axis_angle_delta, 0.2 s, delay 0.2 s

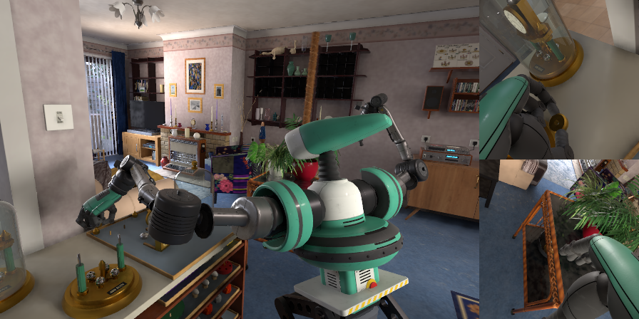R 380 -426 1157, 0 -1 -100, 100 -1 0, 96, tips 15 -12 123, 21 106 124, 4 106 125, -13 107 122, -28 104 102. L 411 651 929, 14 4 -99, 18 -98 -1, 10, tips 17 -29 106, 18 -63 108, 6 -45 62, -10 -43 56, -22 -42 51. Base. Camera -447 641 1332, 85 -48 -22, -48 -87 4

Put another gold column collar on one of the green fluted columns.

right position: 0.0 0.0 0.0; thumb: 0.0 0.0 0.0
left position: -9.5 2.4 2.4; rotation: -0.08 0.10 -0.99 4.6; gripper: 0.0; thumb: 0.0 -0.4 -0.2; index: 0.1 0.7 -0.3; middle: 0.0 0.1 0.1; ring: 0.0 0.0 0.0; little: 0.0 0.0 0.0
base: 0.0 0.0 0.0
